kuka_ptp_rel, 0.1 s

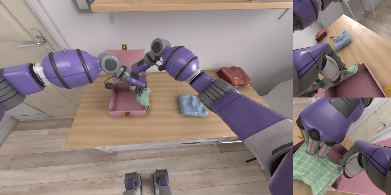R joints 81 16 -49 71 73 -75 -54, 573 1 892, 11 -1 -99, 2 100 0, 0, tips 15 37 124, 21 49 125, 4 47 125, -12 47 121. L joints 102 35 -92 98 96 -48 -37, 473 3 892, 6 0 -100, 2 100 0, 0, tips 13 -33 123, 21 -45 124, 4 -46 125, -13 -47 122. Torso joints 437. Base. Head -5 55. Camera 156 -6 1309, 57 -5 -82, -9 -100 0

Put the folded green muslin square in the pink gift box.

R: PTP_REL {A1 0.02, A2 -0.93, A3 -0.19, A4 -1.43, A5 -0.06, A6 0.29, A7 -0.35}
L: PTP_REL {A1 -0.68, A2 0.44, A3 0.20, A4 -0.63, A5 0.69, A6 -0.20, A7 -1.45}
